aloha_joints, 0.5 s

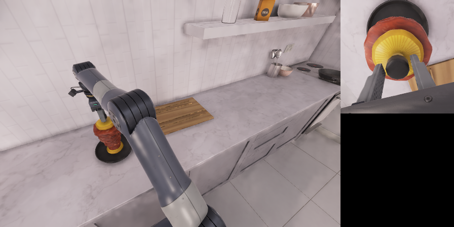R joints -16 49 35 0 95 111, 632 164 256, 0 0 -100, 100 -9 0, 42. Torso joints 579. Base. Camera 18 115 701, 69 -36 -63, -46 -89 0
[-0.279, 0.863, 0.616, -0.001, 1.665, 1.941, 0.38, 0.579, 0.000, 0.000, 0.000]

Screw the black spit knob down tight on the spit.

[-0.285, 0.823, 0.660, -0.018, 1.608, 1.950, 0.55, 0.579, 0.000, 0.000, 0.000]
